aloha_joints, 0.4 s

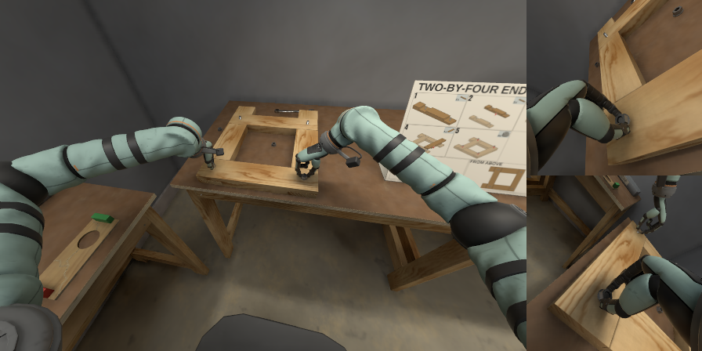R joints 75 34 -46 76 117 -89 -15, 560 -23 57, 0 0 -100, 0 100 0, 5, tips 12 26 104, 14 51 106, 6 37 56. L joints 68 74 -58 111 77 -88 100, 561 288 55, 0 -1 -100, -96 -28 0, 6, tips 13 -25 104, 13 -50 105, 5 -37 58. Torso joints 203. Base. Camera 170 18 463, 66 15 -74, 19 -98 -3
[1.193, 1.290, -1.014, 1.937, 1.344, -1.544, 1.752, 0.08, 0.013, -0.025, 0.104, 0.013, -0.050, 0.105, 0.005, -0.037, 0.058, 1.318, 0.587, -0.811, 1.320, 2.049, -1.553, -0.269, 0.06, 0.012, 0.026, 0.104, 0.014, 0.051, 0.106, 0.006, 0.037, 0.056, 0.203, 0.000, 0.000, 0.000]

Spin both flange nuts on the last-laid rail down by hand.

[1.097, 1.367, -0.932, 1.873, 1.450, -1.118, 0.956, 0.00, 0.013, -0.035, 0.102, 0.015, -0.038, 0.101, 0.005, -0.037, 0.056, 1.276, 0.678, -0.867, 1.577, 1.654, -1.353, 0.356, 0.00, 0.015, 0.037, 0.101, 0.015, 0.039, 0.102, 0.006, 0.038, 0.053, 0.203, 0.000, 0.000, 0.000]
